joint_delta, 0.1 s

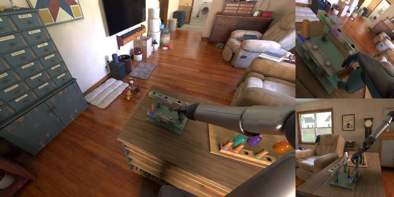R joints 13 26 40 114 -73 18 69, 517 182 131, 1 3 -100, 96 27 2, 40, tips 15 19 124, 24 75 125, 7 74 125, -10 40 63, -21 39 58. Torso joints 624. Base. Camera 18 188 735, 66 30 -69, 41 -91 0

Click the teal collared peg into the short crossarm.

R586470604480645551352499t500500500i500500500m500500500r500500501l500500500 B500500500
